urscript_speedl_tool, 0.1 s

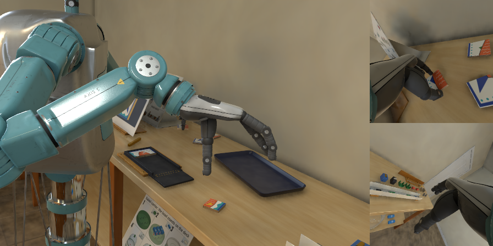R 111 239 568, 38 91 -19, 91 -40 -12, 96, tips 15 -12 123, 21 106 124, 4 106 125. L 25 509 1613, 0 100 0, 4 0 -100, 32, tips 15 -13 124, 15 -78 125, 7 -44 63. Base. Camera 572, 2 29 96, 100 -7 0

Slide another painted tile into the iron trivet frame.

speedl(in_tool([0.000, 0.000, 0.000, 0.00, 0.00, 0.00]), a=5) # right
rq_move(0) # right
set_thumb([0.000, 0.000, 0.000]) # right
set_index([0.000, 0.000, 0.000]) # right
set_middle([0.000, 0.000, 0.000]) # right
speedl(in_tool([0.030, 0.186, -0.042, 0.28, 0.27, 0.79]), a=5) # left
rq_move(209) # left
set_thumb([0.000, 0.000, 0.000]) # left
set_index([0.000, 0.000, 0.000]) # left
set_middle([0.000, 0.000, 0.000]) # left
set_base([0.000, 0.000, 0.00])
